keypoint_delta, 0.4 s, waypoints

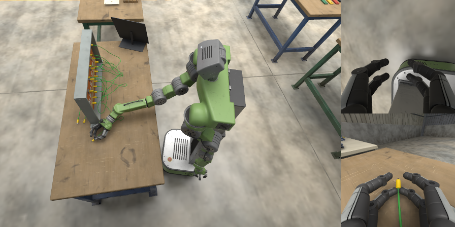R -432 1245 492, -60 31 -74, -78 0 63, 22, tips 18 -19 146, 18 19 147, -18 9 143, -18 -9 143. L 413 1701 337, 26 96 -14, -96 27 10, 40, tips 18 28 147, 18 -28 147, -18 -28 147, -18 28 147. Base. Camera 2112, 7 87 49, 100 -8 0

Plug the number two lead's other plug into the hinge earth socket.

R500481500504499497497499503t500500500i500500500m500484492r500516492 L500500500496501500504499499t500500500i500500500m500500500r500500500 B500500500
